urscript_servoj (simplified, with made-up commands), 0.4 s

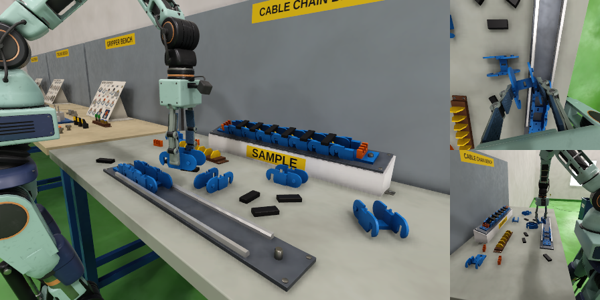R joints 12 42 -50 113 45 47 -17, 310 -353 102, 0 0 -100, -95 -32 0, 57. Torso joints 426. Base. Camera -60 -866 282, 69 68 -26, 70 -71 2
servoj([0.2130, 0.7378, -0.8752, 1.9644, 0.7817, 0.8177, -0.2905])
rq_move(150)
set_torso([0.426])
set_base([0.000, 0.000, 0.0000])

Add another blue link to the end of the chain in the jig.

servoj([0.2711, 0.7583, -0.9266, 2.0469, 0.8700, 0.7904, -0.1699])
rq_move(167)
set_torso([0.428])
